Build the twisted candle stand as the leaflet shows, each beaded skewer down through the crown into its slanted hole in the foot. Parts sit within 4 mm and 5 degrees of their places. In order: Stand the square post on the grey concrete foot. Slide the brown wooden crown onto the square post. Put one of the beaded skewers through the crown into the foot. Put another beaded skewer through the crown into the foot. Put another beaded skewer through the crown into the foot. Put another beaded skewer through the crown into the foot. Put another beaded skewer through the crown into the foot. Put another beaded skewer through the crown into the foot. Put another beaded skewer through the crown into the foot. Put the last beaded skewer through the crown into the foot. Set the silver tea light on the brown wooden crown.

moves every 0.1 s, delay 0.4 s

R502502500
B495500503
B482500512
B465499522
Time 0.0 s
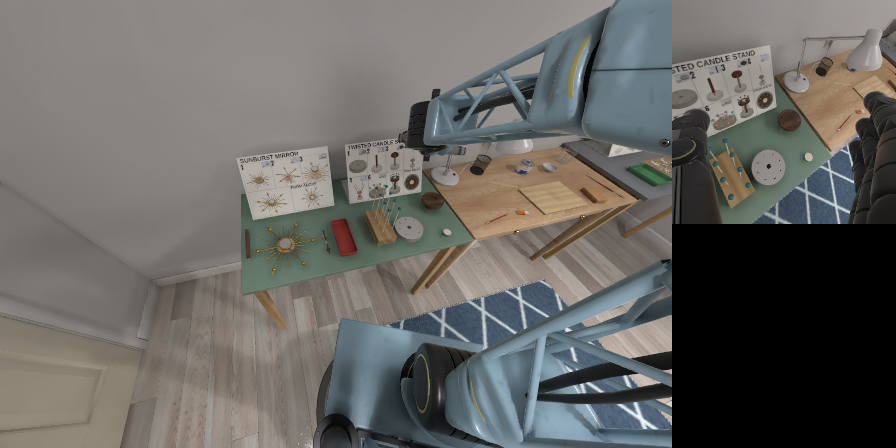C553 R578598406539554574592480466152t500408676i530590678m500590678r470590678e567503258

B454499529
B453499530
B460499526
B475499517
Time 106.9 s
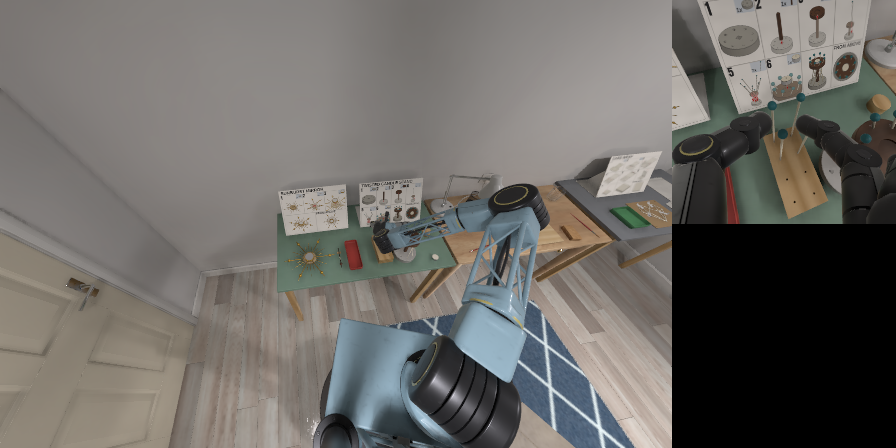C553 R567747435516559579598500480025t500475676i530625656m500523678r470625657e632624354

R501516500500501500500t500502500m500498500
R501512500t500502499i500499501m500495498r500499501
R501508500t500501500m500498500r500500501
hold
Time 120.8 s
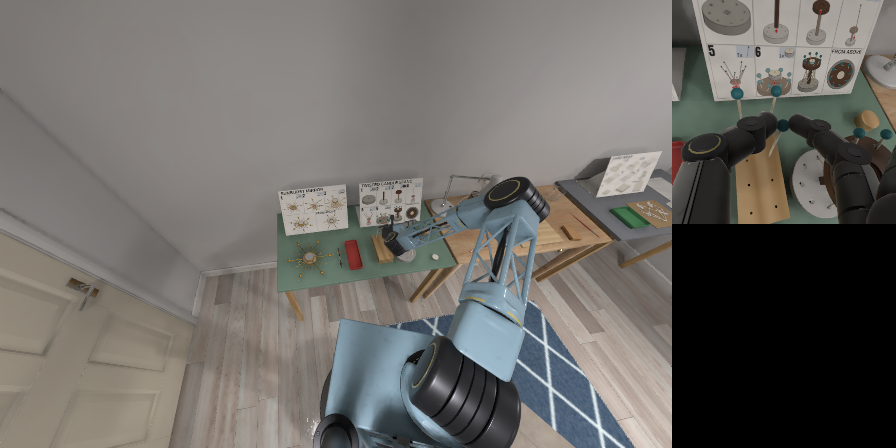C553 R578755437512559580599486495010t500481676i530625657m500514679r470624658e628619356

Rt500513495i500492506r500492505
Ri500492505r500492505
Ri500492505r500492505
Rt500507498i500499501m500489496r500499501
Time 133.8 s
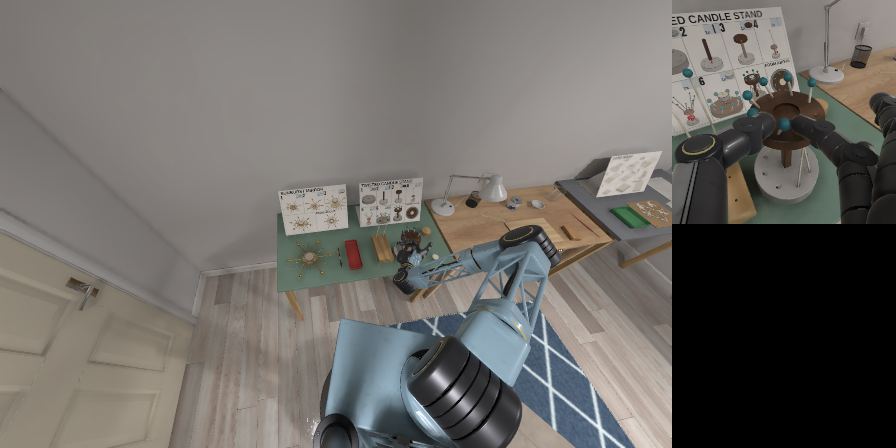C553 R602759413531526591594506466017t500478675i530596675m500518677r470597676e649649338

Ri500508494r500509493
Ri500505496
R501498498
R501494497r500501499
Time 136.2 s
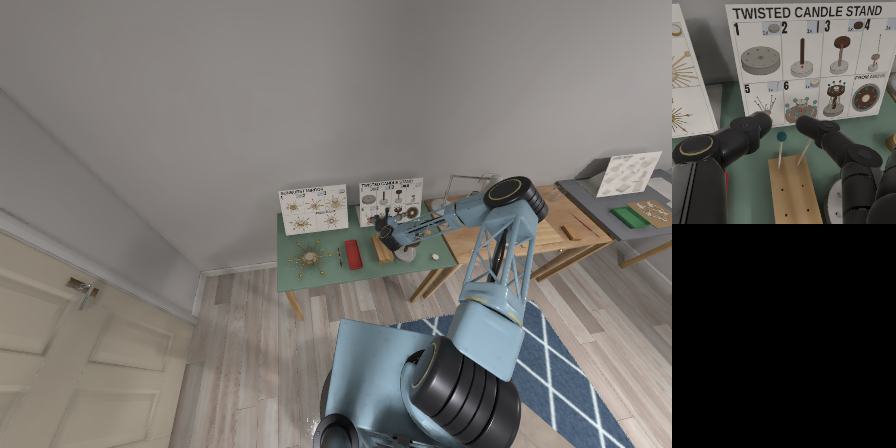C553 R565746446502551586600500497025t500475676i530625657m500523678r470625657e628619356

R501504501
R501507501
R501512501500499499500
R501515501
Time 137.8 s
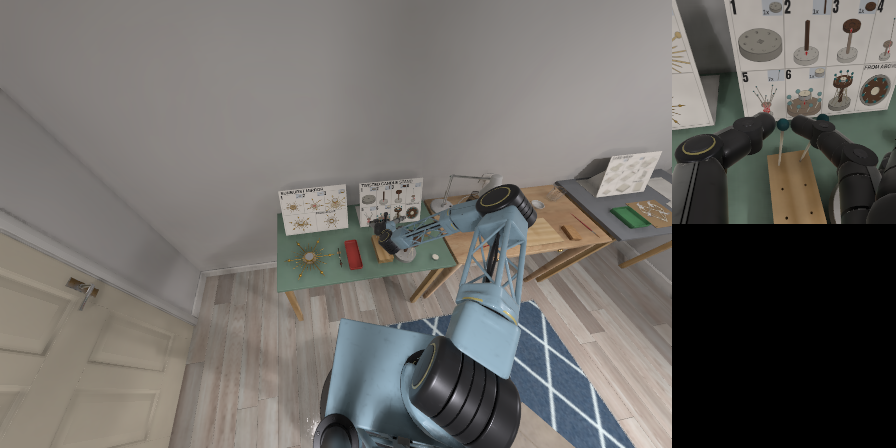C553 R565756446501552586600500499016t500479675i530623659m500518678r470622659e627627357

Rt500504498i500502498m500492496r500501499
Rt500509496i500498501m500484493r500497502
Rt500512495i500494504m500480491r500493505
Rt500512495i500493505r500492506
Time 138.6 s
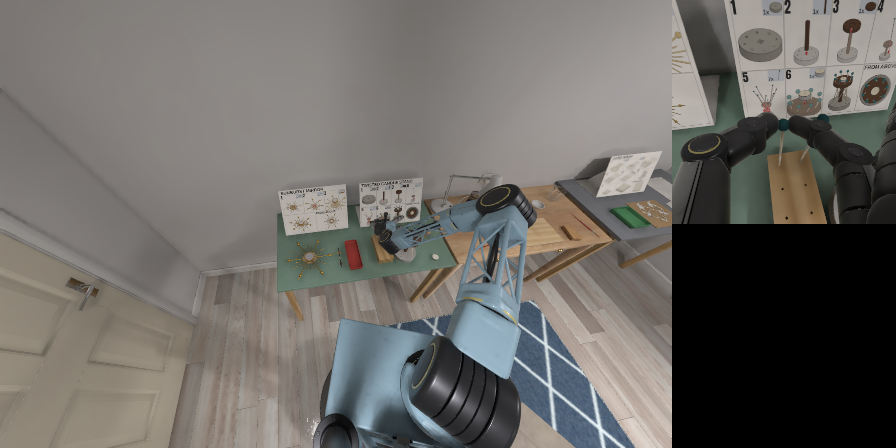C553 R565755446501552586600500499008t500483675i530613667m500514677r470613667e627627357

R500498500r500503498
R500493500i500497502r500504497
R500483500
R501472500
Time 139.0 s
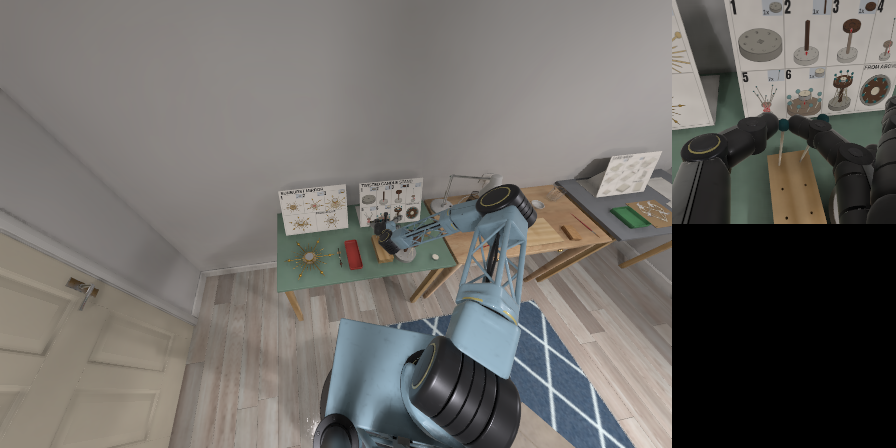C553 R565755446501552586600500499008t500483675i530608670m500514677r470605672e627627357

R501462501
R501455501
R501450500
R501446500500501500500
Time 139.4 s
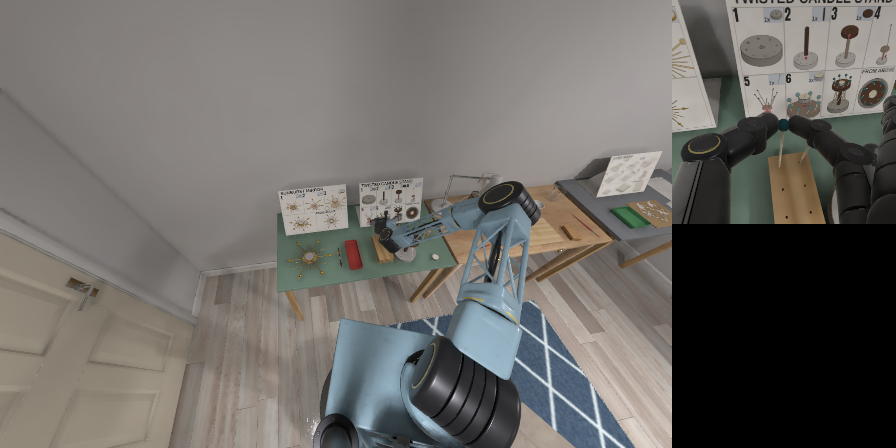C553 R565749446501552586600500499008t500483675i530606672m500514677r470602674e627621356

R501445500
R501445500
R506450496500501501500
R514460490501503503500
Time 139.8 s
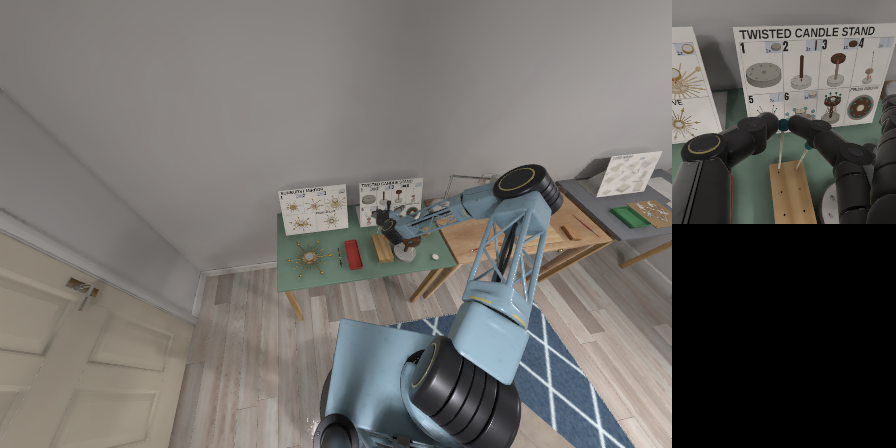C553 R565729446502552586600500498008t500483675i530605672m500514677r470602674e628603353

R526473483502505505500
R536486476503507506500
R543494471503508507500
R546499467504509507500e541503464
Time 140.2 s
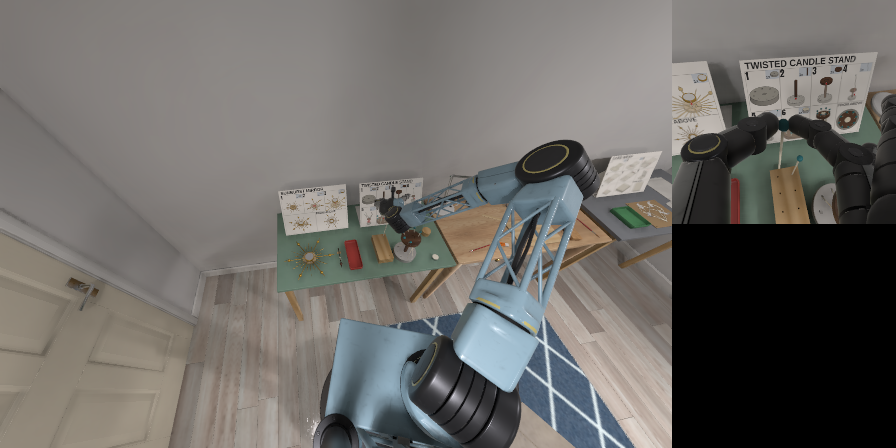C553 R568708444503551586600501496008t500483675i530605672m500514677r470602674e628584346

R547500466504509507500
R547502466504509508500
R547501467504509508500
R547500466504509508500
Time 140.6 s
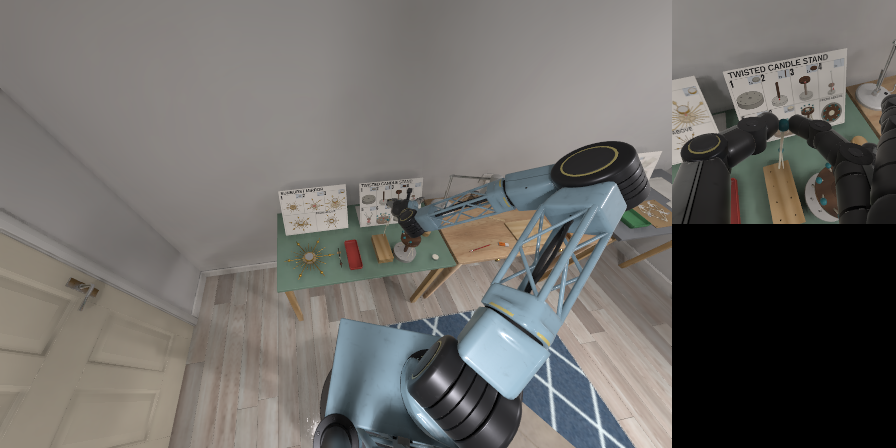C553 R583703433508549587598511485008t500483675i530605672m500514677r470602674e641582334

R547500466504509508500
R547500466503509508500
R547501466503509507500
R546500466504509507500
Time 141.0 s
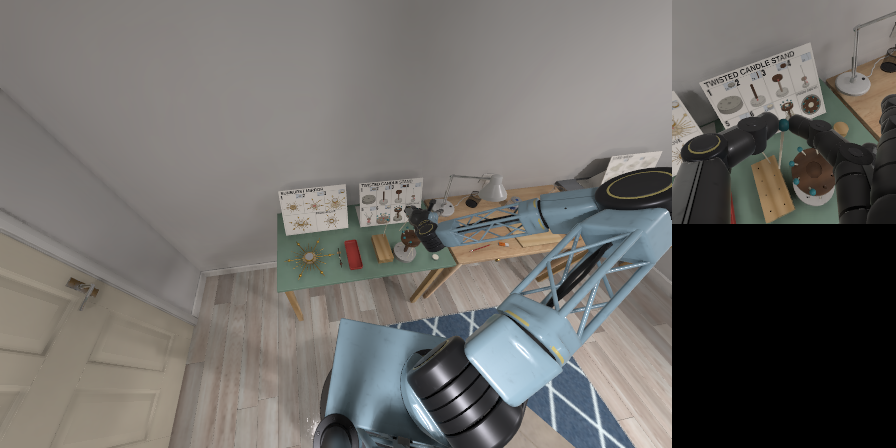C553 R603703420514546588594522474008t500483675i530605672m500514677r470602674e657584317

R542503470504509507500
R535506475503507506500
R523512484502505504500
R510518494501503503500
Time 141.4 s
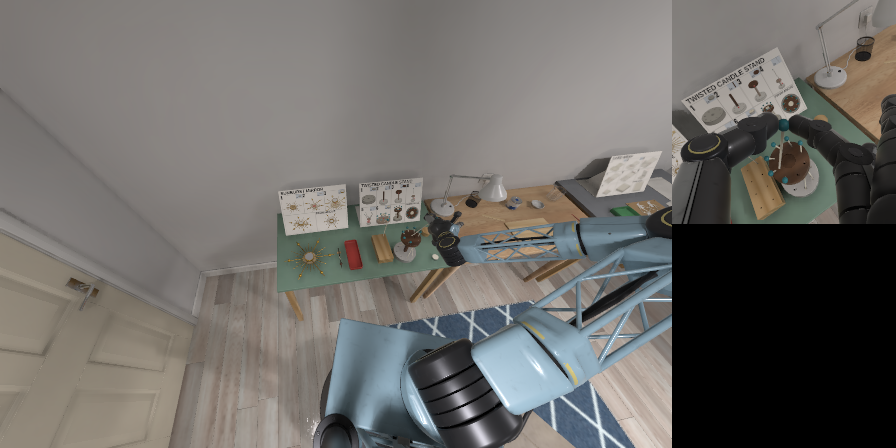C553 R619703408519544588588532465008t500483675i530605672m500514677r470602674e665585303

R499523501
R495524505500501500500
R494520505
R495514504
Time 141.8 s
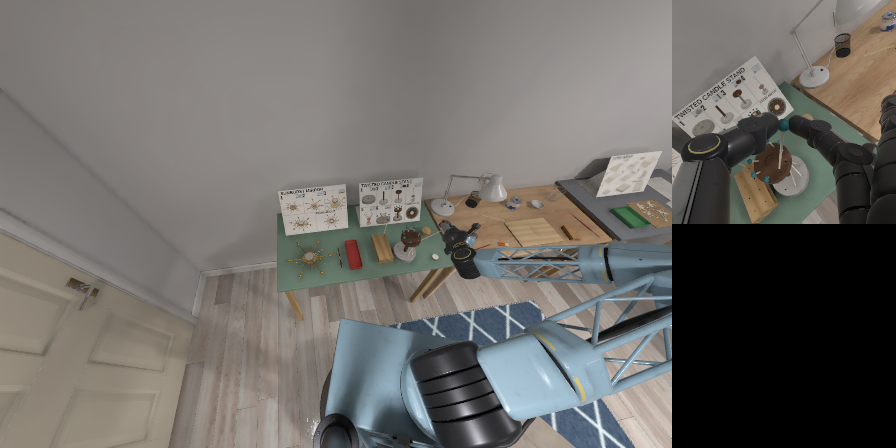C553 R632706400524542587581540458008t500483675i530605672m500514677r470602674e674592288

R497508502
hold
R500502500
hold
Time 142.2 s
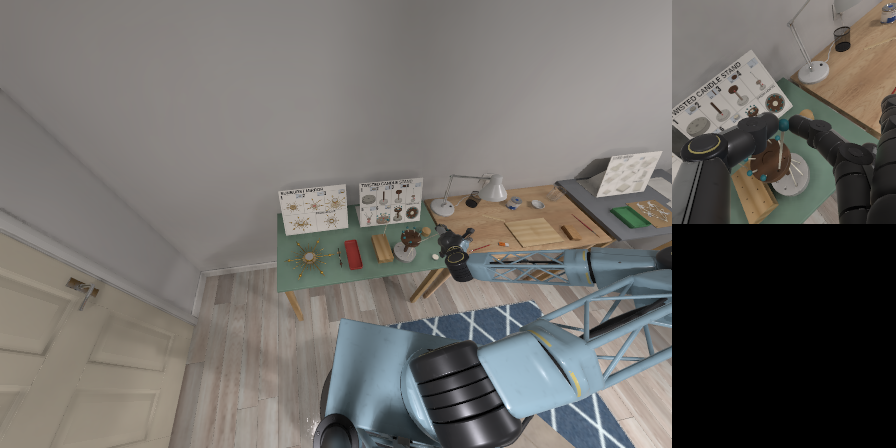C553 R630713401524542587581541458008t500483675i530605672m500514677r470602674e675599291

hold
R500503501
R499505501
R499507502
R498508502
R498508502
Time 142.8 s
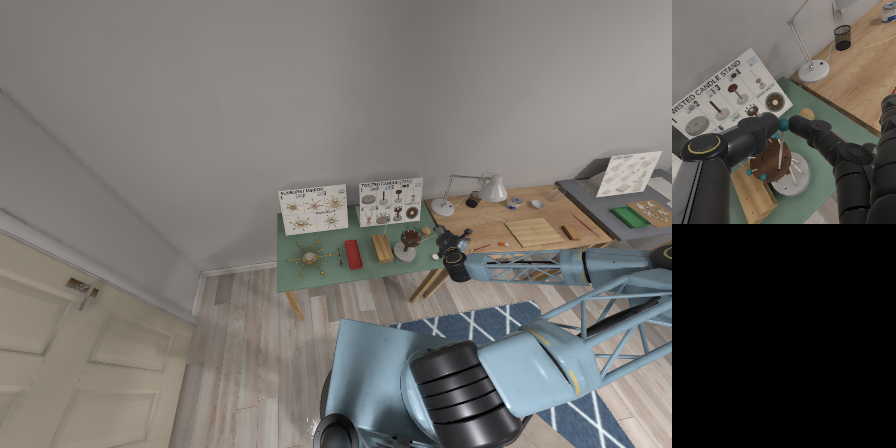C553 R629714401524542587581540458008t500483675i530605672m500514677r470602674e675601293

R498508502
R498508502
R497508502
R496509502
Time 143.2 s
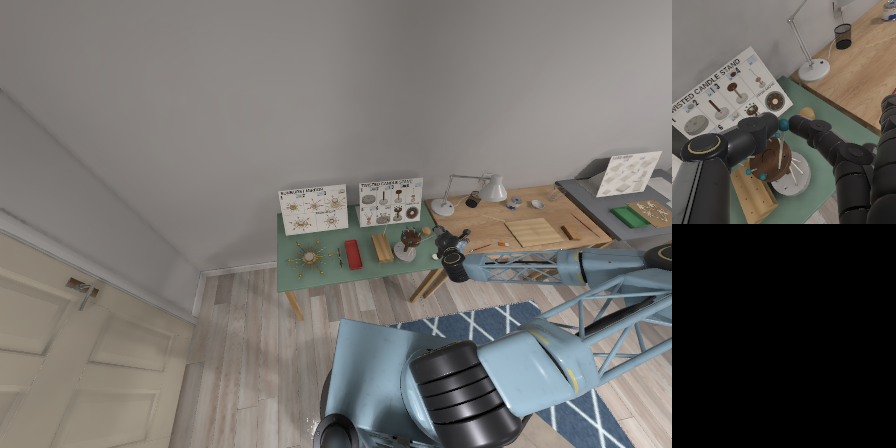C553 R628717402524542587581540458008t500483675i530605672m500514677r470602674e675604295

R495512503
R493520506
R490528508
R488534510499500501500
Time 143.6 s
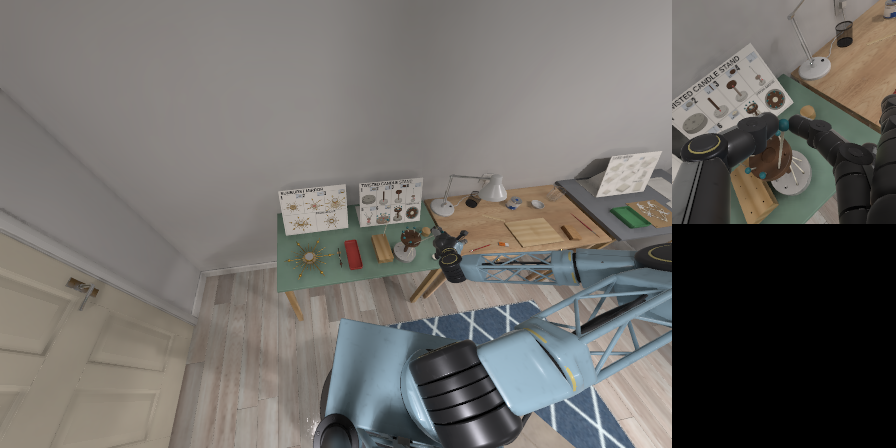C553 R627719402524542587581540458008t500483675i530605672m500514677r470602674e675606296

R488536510
R488535510
R488535509
R487535509499499500500
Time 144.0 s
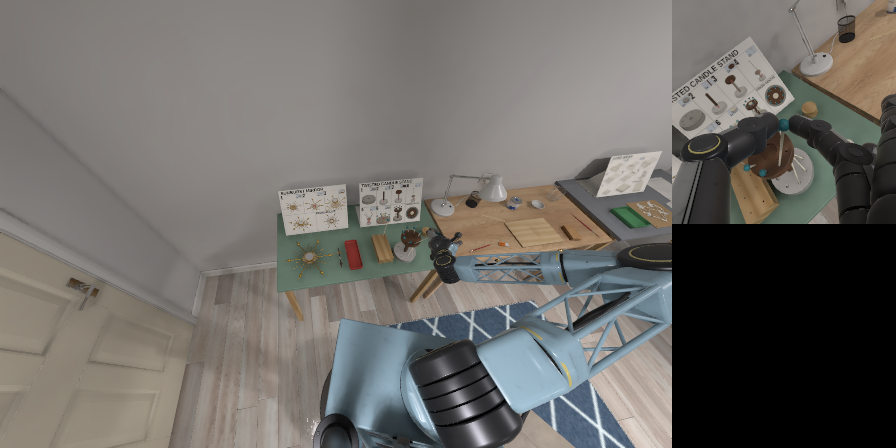C553 R624726405524542587581540458008t500483675i530605672m500514677r470602674e675614300

R489535509
R490530508
R492524506
R495513503
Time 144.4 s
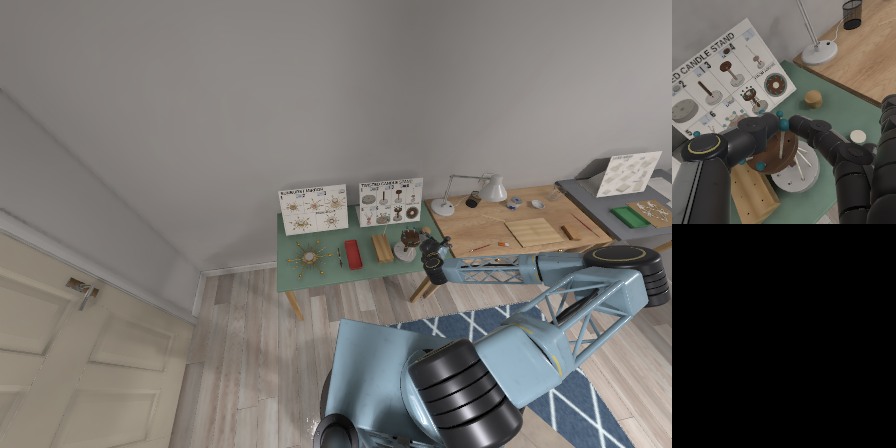C553 R619742409524543587581541457008t500483675i530605672m500514677r470602674e672631309

R499505501
hold
hold
hold
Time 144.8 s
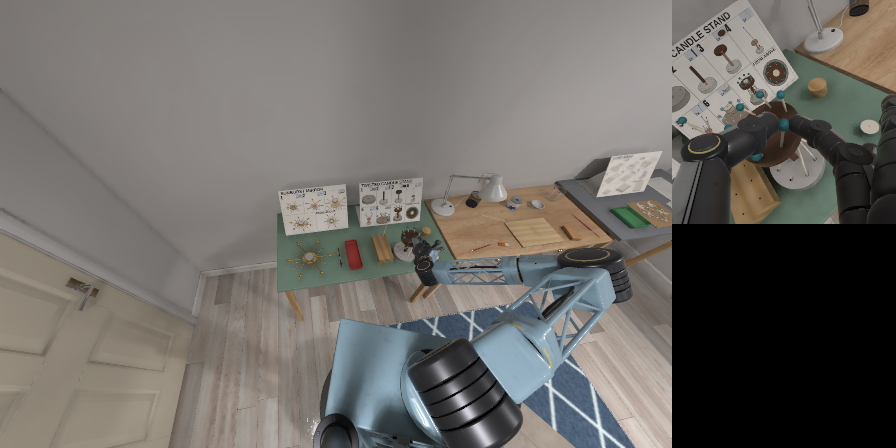C553 R614753412523544587581540458008t500483675i530605672m500514677r470602674e669640313

R500502500
R500504501
R499506501
R498507501
R498506501
R499506501
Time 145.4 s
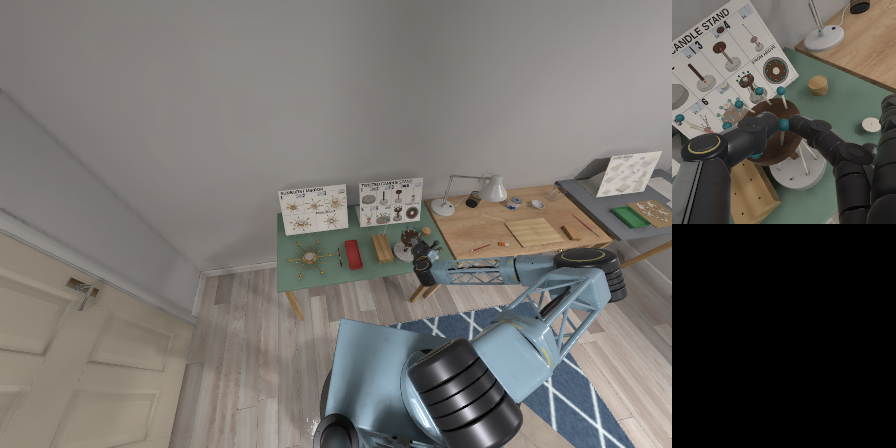C553 R614753412523544587581540458008t500483675i530605672m500514677r470602674e669640313

R499506501
R499506501
R499506501
R498506501
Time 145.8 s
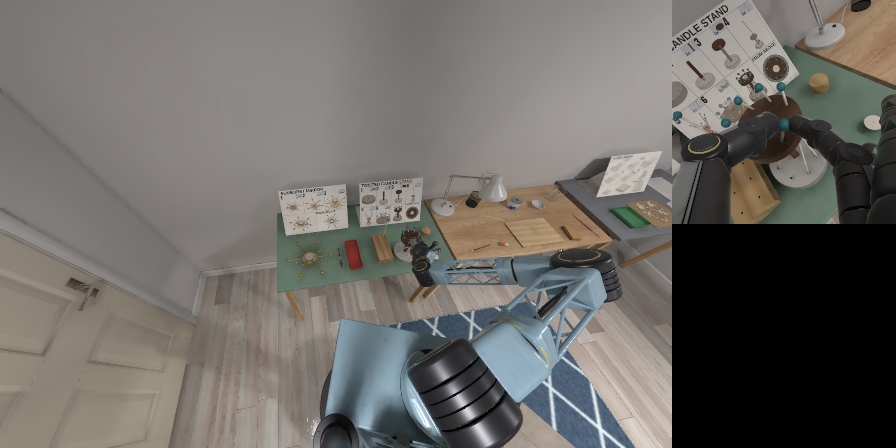C553 R613755412523544587581540458008t500483675i530605672m500514677r470602674e668642314

R498505501
hold
hold
hold
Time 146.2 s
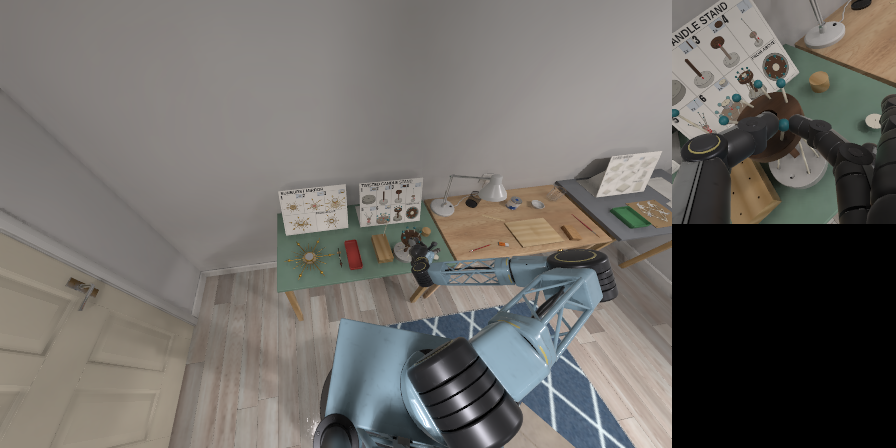C553 R613757412523544587581540458008t500483675i530605672m500514677r470602674e667644315

Rt500506498m500490496r500503498
Rt500501500m500499500r500501500
Rt500499500m500501500
Rr500501499
Rt500499499m500500499
Rt500499500i500501499m500501500
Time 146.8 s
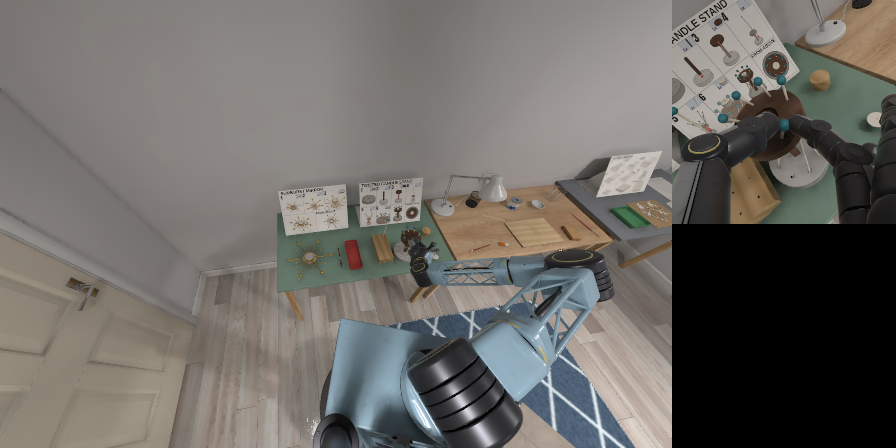C553 R612758413523544587581540458008t500483675i530605672m500514677r470602674e667645315

Rt500496500i500504498m500504500r500505497
Rt500496500m500504500
Rt500497500i500506496r500508495
Ri500510492r500512491
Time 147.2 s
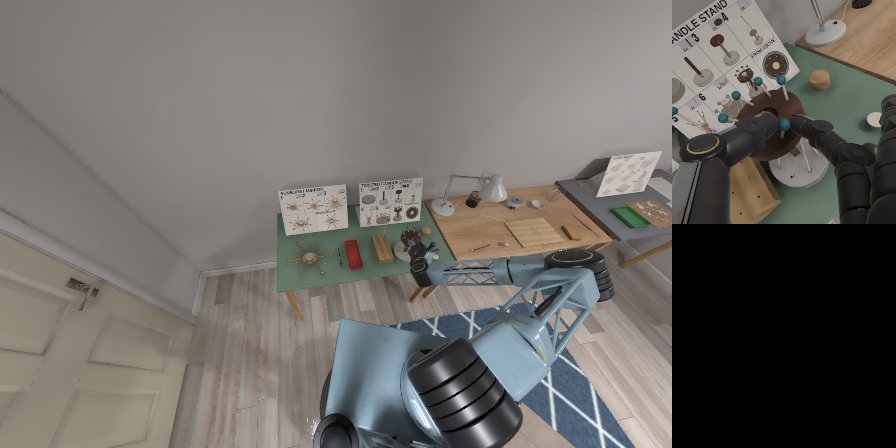C553 R612758413523544587581540458012t500481675i530605672m500516678r470602674e667645315

Ri500511492r500513491
Ri500511491r500512491
Ri500508494r500509493
hold
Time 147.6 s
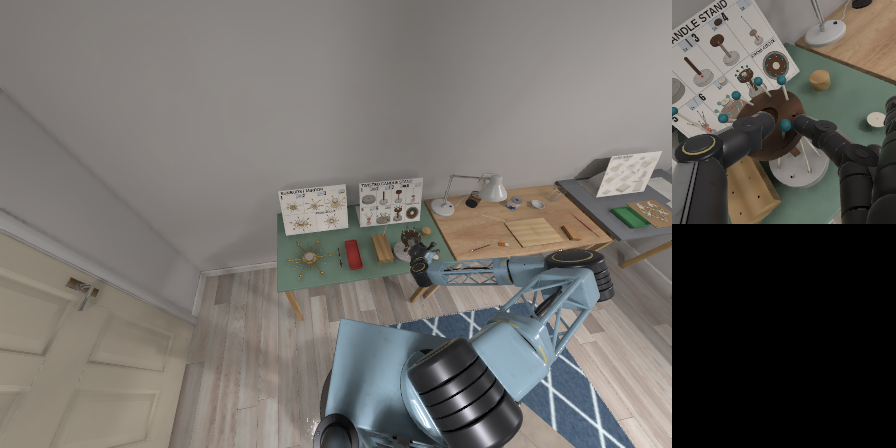C553 R612758413523544587581540458019t500478675i530610669m500520678r470608670e667645315

Ri500504496
Ri500502498r500501498
R502498500r500501499
R503492499
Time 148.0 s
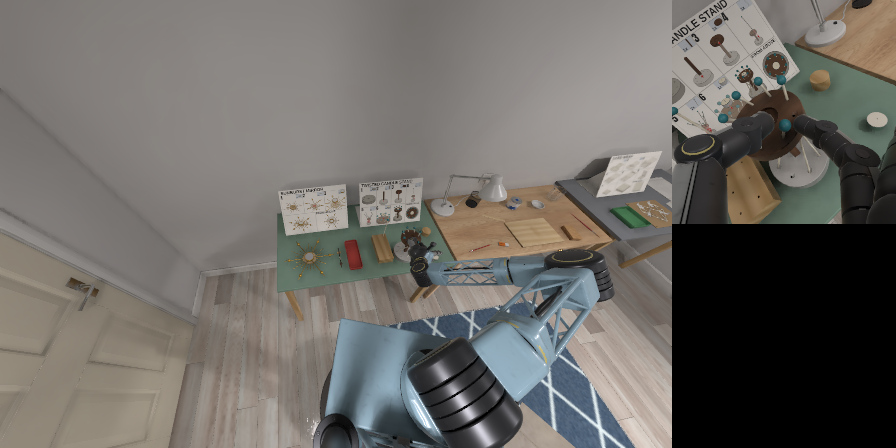C553 R612758413523544587581540458020t500477675i530621661m500520678r470622660e667645315

R505483497
R506477496t500497500m500503500
R504474500499498499500
R499476504499495498500
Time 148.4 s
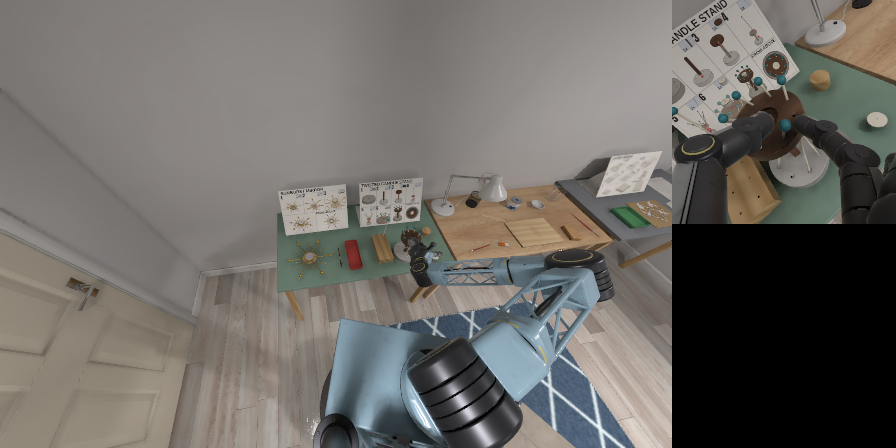C553 R613757413523544587581540458020t500477675i530624657m500520678r470624657e668643315

R491481513498491495500
R484488519497488492500
R477493525497485491500
R474496527496483490500
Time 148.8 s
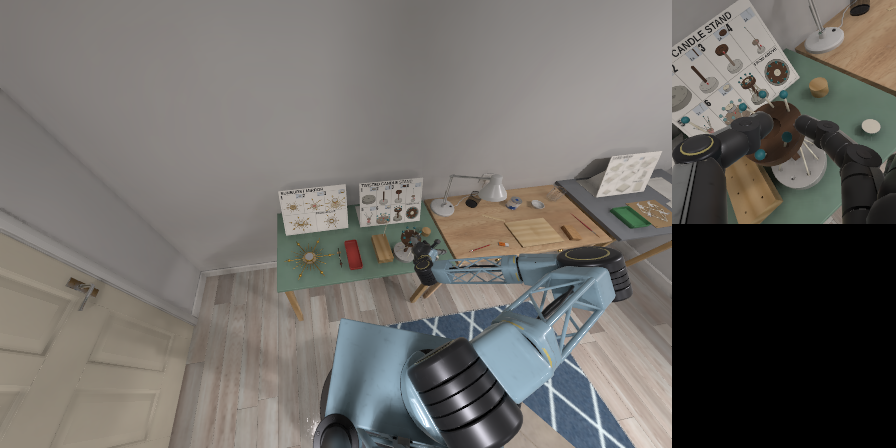C553 R614748412522544587582539459024t500475675i530624657m500523678r470625657e669633313

R473496528496483490500
R474496528496483490500
R473496527496483490500
R474495528496483490500
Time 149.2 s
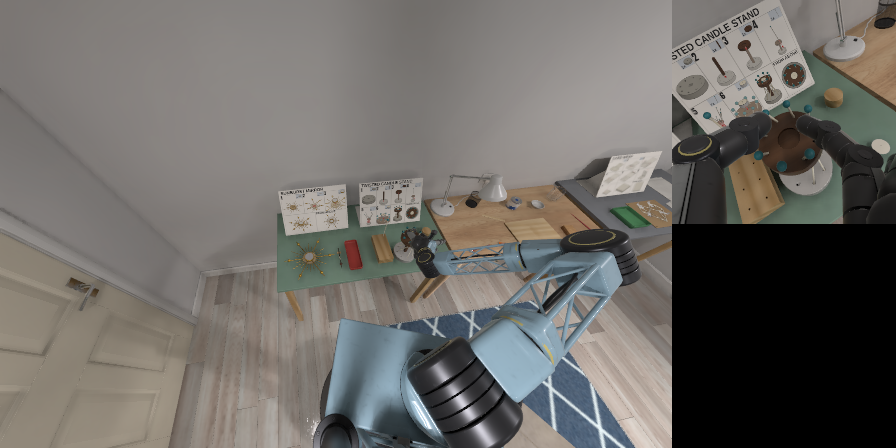C553 R608743418513545588591530471026t500475675i530624657m500523678r470625657e665625320

R473496528495483490500
R474496528495483490500
R474496527496483490500
R475497526496483490500
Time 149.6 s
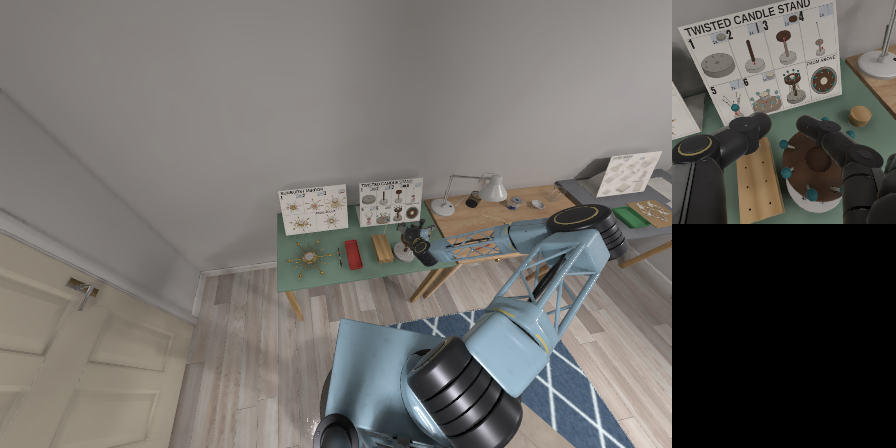C553 R597741429499548588599515492026t500474675i530624657m500523678r470625657e656616331

R479502523496485491500
R483507519497489493500
R490515511498493496500
R495518505
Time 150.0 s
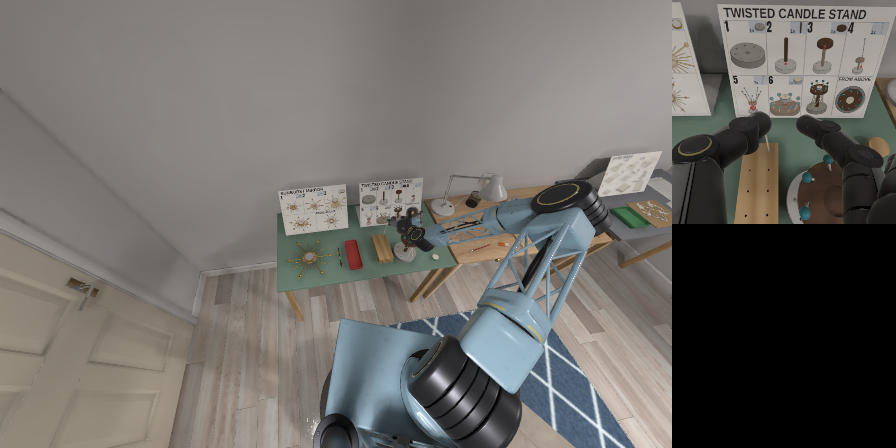C553 R585739440486554583599501516026t500474675i530624657m500523678r470625657e645607340

R500517502
R500512501500500500500
R500507500
hold
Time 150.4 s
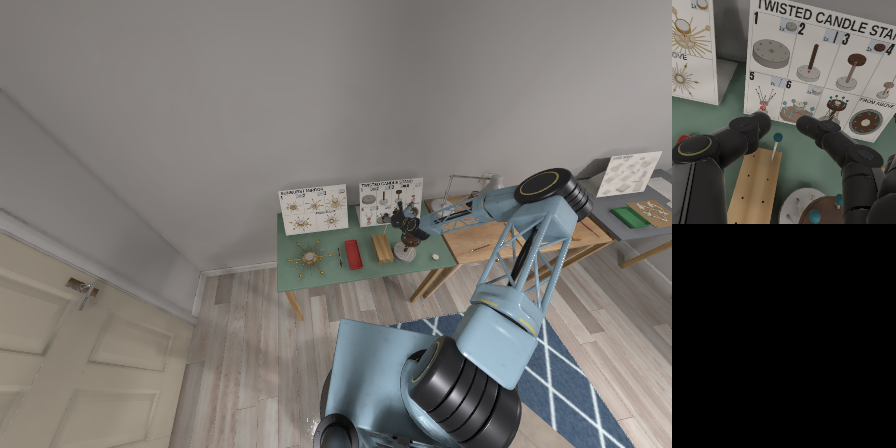C553 R577743448478559578594492533026t500474675i530624657m500523678r470625657e637607348

hold
R501501500
hold
R501503500
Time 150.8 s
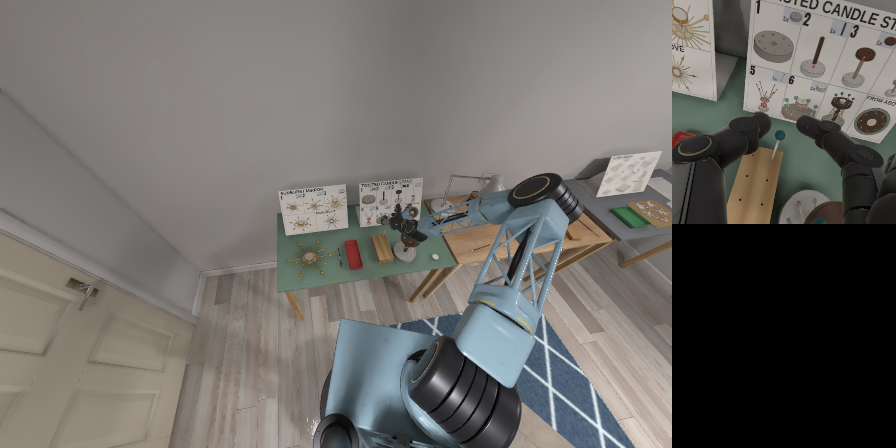C553 R577747448478559578594492533026t500474675i530624657m500523678r470625657e637610348

R501505500
R501510501
R501515501
R501517501
R501517500
R500514500t500502500m500498500
